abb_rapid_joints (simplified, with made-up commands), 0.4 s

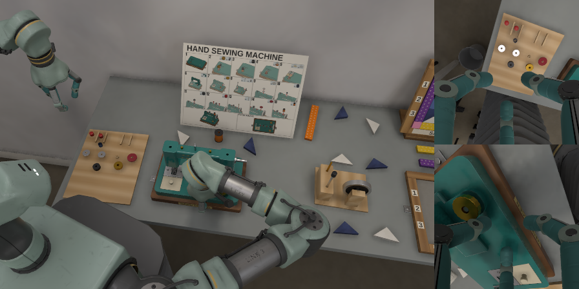R joints 73 36 -86 127 -151 109 96, 418 -114 72, 20 6 -98, -74 67 -11, 46, tips 0 -30 146, 28 16 146, -27 16 147. L joints 122 63 -104 114 -113 120 -12, 410 337 285, 1 0 -100, 93 -37 0, 41, tips 0 29 147, 24 -14 146, -25 -14 146. Torso joints 410. Base. Camera 3 -353 1047, 51 25 -83, 45 -89 1
T_ROB_R: MoveAbsJ [73.0,36.2,-85.9,127.3,-151.1,109.2,96.2], v10, fine, tool0;
T_ROB_R: g_MoveTo 46.2;
T_ROB_R: Set_thumb [0.0,-29.8,145.7];
T_ROB_R: Set_index [27.5,16.2,146.5];
T_ROB_R: Set_middle [-27.4,15.7,146.6];
T_ROB_L: MoveAbsJ [121.7,62.8,-104.3,113.7,-112.6,119.8,-12.3], v10, fine, tool0;
T_ROB_L: g_MoveTo 41.1;
T_ROB_L: Set_thumb [0.0,29.2,146.7];
T_ROB_L: Set_index [24.4,-14.1,146.2];
T_ROB_L: Set_middle [-24.5,-14.1,146.0];
Set_torso [409.5];
Set_base [0.0,0.0,0.0];

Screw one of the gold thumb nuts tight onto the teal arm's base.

T_ROB_R: MoveAbsJ [73.2,35.2,-85.8,126.3,-151.0,109.2,96.1], v20, fine, tool0;
T_ROB_R: g_MoveTo 47.5;
T_ROB_R: Set_thumb [0.0,-30.8,146.7];
T_ROB_R: Set_index [27.8,16.5,146.5];
T_ROB_R: Set_middle [-27.0,15.2,146.6];
T_ROB_L: MoveAbsJ [121.8,63.0,-104.3,114.0,-112.5,119.8,-12.2], v10, fine, tool0;
T_ROB_L: g_MoveTo 41.5;
T_ROB_L: Set_thumb [0.0,29.1,146.4];
T_ROB_L: Set_index [24.7,-14.2,146.3];
T_ROB_L: Set_middle [-24.9,-14.3,146.1];
Set_base [0.1,0.2,0.0];
